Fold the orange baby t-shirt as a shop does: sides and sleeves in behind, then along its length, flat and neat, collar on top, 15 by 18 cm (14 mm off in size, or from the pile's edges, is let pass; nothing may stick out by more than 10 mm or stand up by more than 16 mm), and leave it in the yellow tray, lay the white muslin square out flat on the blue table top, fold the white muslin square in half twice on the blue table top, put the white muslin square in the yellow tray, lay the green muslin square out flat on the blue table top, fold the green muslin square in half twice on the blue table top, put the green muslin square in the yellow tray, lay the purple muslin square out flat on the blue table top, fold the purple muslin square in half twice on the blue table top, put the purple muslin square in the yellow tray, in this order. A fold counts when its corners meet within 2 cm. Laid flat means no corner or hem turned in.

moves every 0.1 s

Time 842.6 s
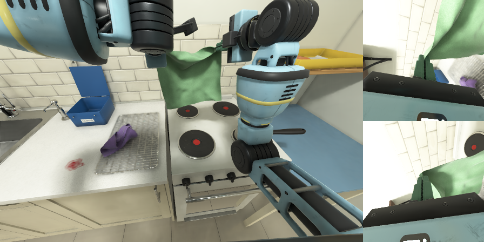C540 R533518372472531591507595470002e550575302 L479517361483531594507595470002e414497282 E497540

B503459496
B503458496
B502458496
B502458497
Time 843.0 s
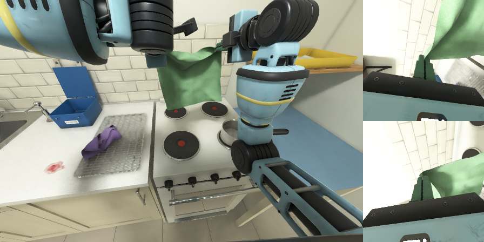C540 R533518372472531591507595470002e550575302 L479517361483531594507595470002e414497282 E497540

B503458496
B503458496
B502458496
B502458496
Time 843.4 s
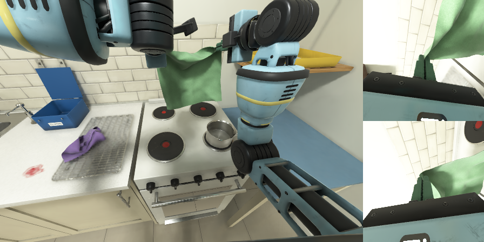C540 R533518372472531591507595470002e550575302 L479518361483531594507595470002e414497282 E497540

B502458496
B503458496
B503458496
B502458496
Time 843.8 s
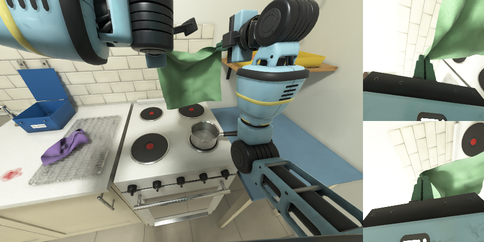C540 R533518372472531591507595470002e550575302 L479517361483531594507595470002e414497282 E497540

B502458496
R500499499 B502458497
B503459497
B503459496
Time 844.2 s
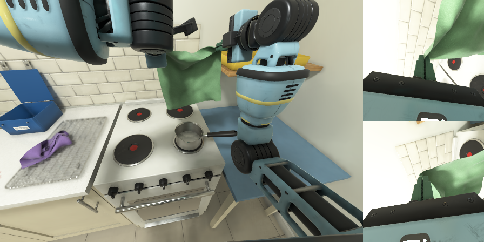C540 R533518372472531591507595470002e550575302 L479517361483531594507595470002e414497282 E497540

B502460496
B502460496
B502460496
B502461496
